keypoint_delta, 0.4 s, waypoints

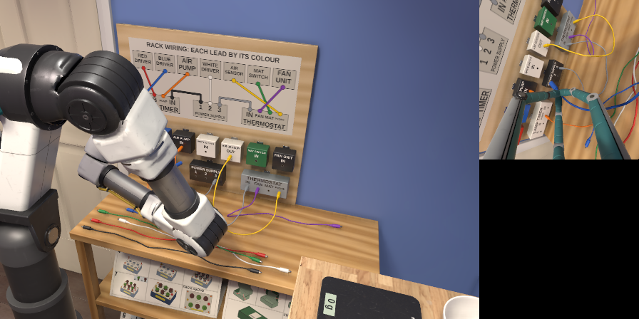R -196 663 1087, 46 61 64, -36 79 -49, 0, tips 0 -3 197, 3 2 201, -5 2 200. Base. Camera 1629, 2 50 87, 100 -4 0

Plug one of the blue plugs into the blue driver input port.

R426511562470450557450544490t500526488i460476474m540478475 B500500500
